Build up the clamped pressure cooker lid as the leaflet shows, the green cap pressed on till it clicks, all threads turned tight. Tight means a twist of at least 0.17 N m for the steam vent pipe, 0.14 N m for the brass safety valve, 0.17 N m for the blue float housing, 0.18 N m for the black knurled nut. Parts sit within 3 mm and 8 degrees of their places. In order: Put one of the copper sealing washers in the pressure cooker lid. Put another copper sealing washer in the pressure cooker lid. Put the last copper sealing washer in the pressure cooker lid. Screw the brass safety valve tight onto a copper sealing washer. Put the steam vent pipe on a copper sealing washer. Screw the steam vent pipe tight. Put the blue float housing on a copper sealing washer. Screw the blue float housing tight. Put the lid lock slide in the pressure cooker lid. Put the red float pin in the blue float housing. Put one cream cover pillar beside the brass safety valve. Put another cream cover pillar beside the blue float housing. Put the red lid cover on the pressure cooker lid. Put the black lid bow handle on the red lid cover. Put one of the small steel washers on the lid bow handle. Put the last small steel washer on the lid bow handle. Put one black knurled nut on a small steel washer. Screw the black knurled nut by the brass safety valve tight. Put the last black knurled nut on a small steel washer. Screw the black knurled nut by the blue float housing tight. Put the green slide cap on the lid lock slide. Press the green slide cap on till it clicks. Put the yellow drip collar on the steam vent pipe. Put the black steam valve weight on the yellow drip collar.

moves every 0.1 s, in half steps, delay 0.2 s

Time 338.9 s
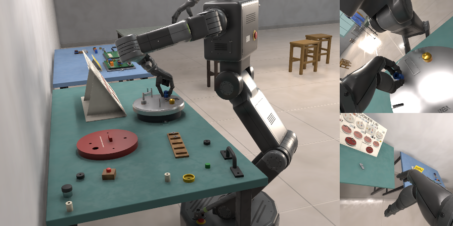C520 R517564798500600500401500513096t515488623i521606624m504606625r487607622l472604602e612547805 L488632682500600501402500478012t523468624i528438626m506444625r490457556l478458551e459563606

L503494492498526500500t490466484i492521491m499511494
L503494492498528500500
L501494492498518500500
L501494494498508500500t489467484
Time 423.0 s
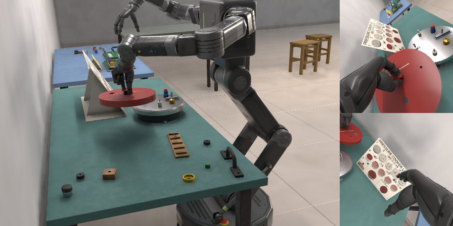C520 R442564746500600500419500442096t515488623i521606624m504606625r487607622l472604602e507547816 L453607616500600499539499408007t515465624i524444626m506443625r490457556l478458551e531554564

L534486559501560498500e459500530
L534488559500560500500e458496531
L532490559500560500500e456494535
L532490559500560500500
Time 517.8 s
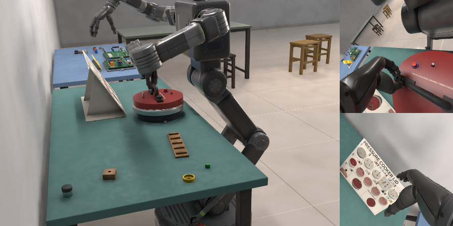C520 R412564737500600500419500441096t515488623i521606624m504606625r487607622l472604602e476547808 L472622683500600500461500408019t516471624i524437625m506438625r490457556l478458551e476570586

hold
L501502498t499491498
L501504498500506500500
L502504497499532502500
L502500497499562502500
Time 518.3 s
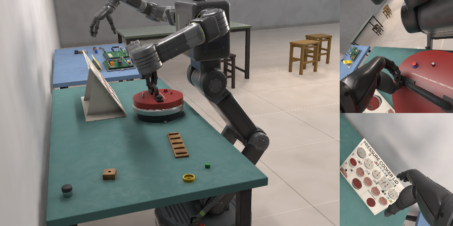C520 R412564737500600500419500441096t515488623i521606624m504606625r487607622l472604602e476547808 L471622683500600500461500408019t516471624i524436625m506438625r490457556l478458551e476570586

L501500498500580500500t499490497i499505499e467494559
L501500498498586499500t500489497i499506499m500507497
L501500498500586500500t500487496m500508497
L501500498500586500500t499487496
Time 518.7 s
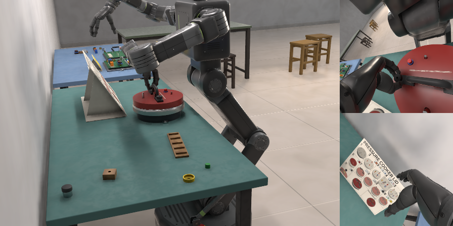C520 R412564737500600500419500441096t515488623i521606624m504606625r487607622l472604602e476547808 L472623683499600500432500427019t516471624i524436625m505438625r490457556l478458551e472570593

L501500498500584500500i499506498e475488578
L501500498498584499500e482498577
L501500498498584499500e487508576
L501500498500578500500
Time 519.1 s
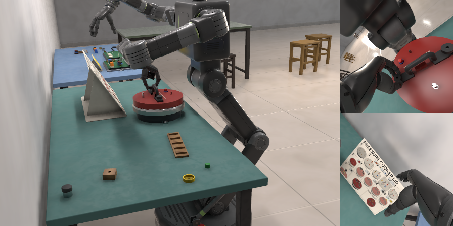C520 R412564737500600500419500441096t515488623i521606624m504606625r487607622l472604602e476547808 L472623683500600501403500477018t516470624i524437625m505438625r490457556l478458551e467569607

L501500498499552502500
hold
hold
Lt499489497m501507497
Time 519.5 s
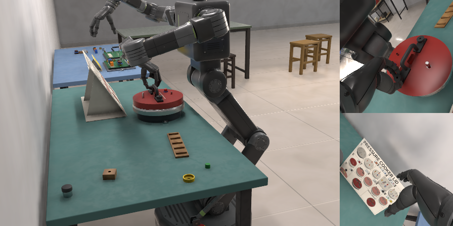C520 R412564737500600500419500441096t515488623i521606624m504606625r487607622l472604602e475547808 L472623683500600500404500528018t516470624i524437625m505438625r490457556l478458551e465569619

Lt499487496
L501496498t499494498i500503499m500504498
L501490498t501500500i499500500m499500500
L501490498t500501500i500499500m499499500
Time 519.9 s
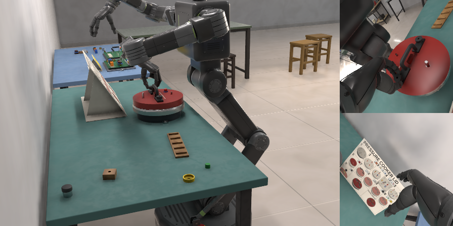C520 R412564737500600500419500441096t515488623i521606624m504606625r487607622l472604602e475547808 L472623683500600500404500529019t515471624i524437625m506438625r490457556l478458551e465569620

Lt500501500i500498500m500499500
L501496498500478500500t500502500i500498500m500498500
L503498499500440500500t500502500i500498500m500498500
L502500497502408501500t500505500i500495500m500494500r500501504l500501503e518518427
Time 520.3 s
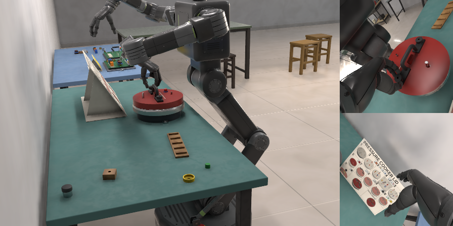C520 R412564737500600500419500441096t515488623i521606624m504606625r487607622l472604602e475547808 L472622683500600500404500529022t515473624i524435625m505436626r490457556l478458551e464568620

L502500497502396501500t500504500m501494500
L506498485503418499500t500501500i500499500m501498500r500503504l501502506
L519500467501456498500t500499500r500501505l500501503
L524500474
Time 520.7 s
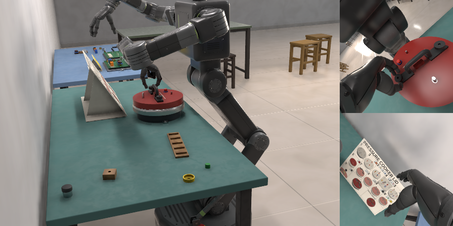C520 R412564737500600500419500441096t515488623i521606624m504606625r487607622l472604602e475547808 L471622683499600500403499476032t515477624i524430625m506430626r490458559l478459553e468571607

L522500510r500500504l500500502
L507500541
L484500553r500500502e481496554
L466498540t496498500r500500501l501500502
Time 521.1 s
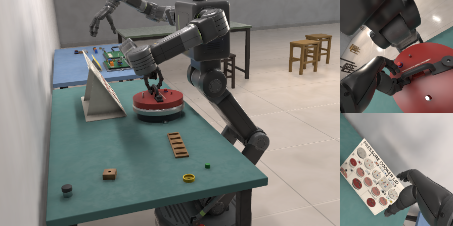C520 R412564737500600500419500441096t515488623i521606624m504606625r487607622l472604602e476547808 L475622680500600500410500457030t515476624i524431625m506431626r490459564l478460556e471573599

L462498515t493493499
L472498480
L492498452t500499500
L515498444
